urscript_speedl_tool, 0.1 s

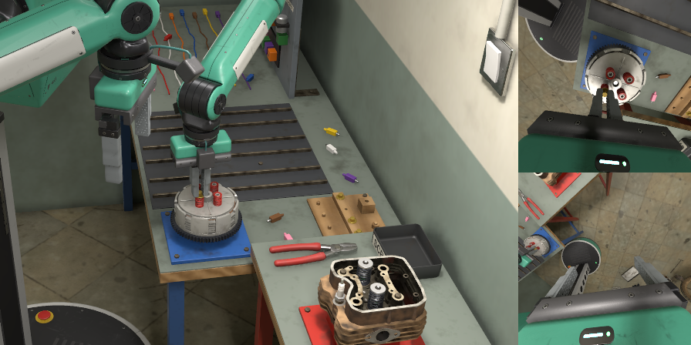R -141 636 978, 0 100 0, -20 0 -98, 110. L -64 1006 1411, 0 100 -1, 95 0 32, 9. Base. Camera 1138, 3 56 83, 100 -5 0

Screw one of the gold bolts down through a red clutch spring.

speedl(in_tool([0.000, 0.000, 0.000, 0.00, 0.00, 0.00]), a=5) # right
rq_move(0) # right
speedl(in_tool([0.000, 0.000, 0.000, -0.04, 0.03, 0.04]), a=5) # left
rq_move(203) # left
set_base([0.000, 0.000, 0.00])
